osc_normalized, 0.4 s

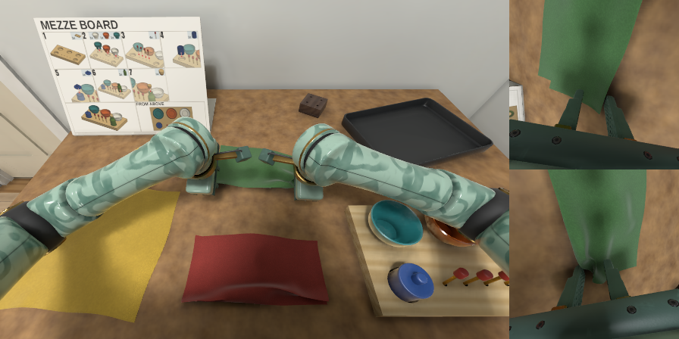R 492 -107 22, 41 -2 -91, 91 -4 41, 30. L 504 100 24, 41 -3 -91, -91 5 -41, 33. Base. Head 0 52. Camera 198 0 441, 62 0 -78, 0 -100 0

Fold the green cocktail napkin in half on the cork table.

[-0.047, -0.006, 0.036, 0.011, 0.208, 0.000, 0.37, -0.045, 0.000, 0.038, 0.010, 0.204, -0.001, 0.38, 0.000, 0.000, 0.000, 0.000, 0.000]
